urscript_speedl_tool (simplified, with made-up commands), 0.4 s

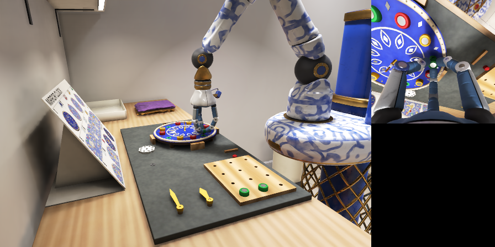R 54 287 857, -1 100 0, 28 0 -96, 14, tips 0 -15 145, 13 8 145, -12 8 145. Base. Camera 1176, -1 29 96, 100 4 0

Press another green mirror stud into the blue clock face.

speedl(in_tool([0.000, 0.000, 0.034, 0.00, 0.00, 0.00]), a=5)
rq_move(179)
set_thumb([0.000, 0.000, 0.000])
set_index([0.000, 0.000, 0.000])
set_middle([0.000, 0.000, 0.000])
set_base([0.000, 0.000, 0.000])
